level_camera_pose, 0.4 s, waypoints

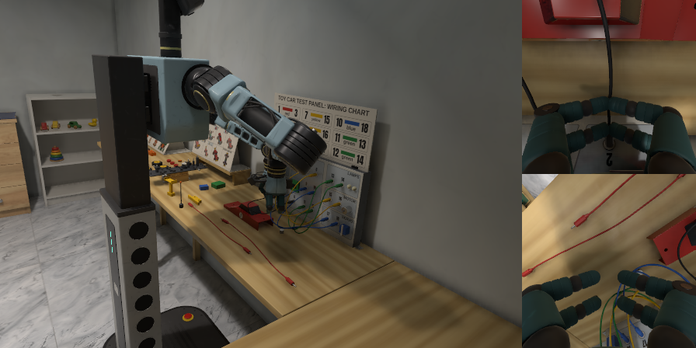R 66 480 1042, 0 100 0, -2 0 100, 18, tips 19 -17 109, 19 17 109, -19 17 109, -19 -17 109. L 69 547 1323, 5 100 3, -58 0 81, 0, tips 19 5 107, 19 -6 108, -19 -6 108, -19 7 108. Base. Camera 593, 2 31 95, 100 -5 0
R516620511500600500498500600018t500500500i500500500m500500500r500500500 L517637581505600503442500581000t500500500i500500500m500500500r500500500 B500500500

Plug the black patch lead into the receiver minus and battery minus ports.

R518622503499600500514500599018i500501500m500501500r500499500 Lt500502498i500501495m500502495r500498495
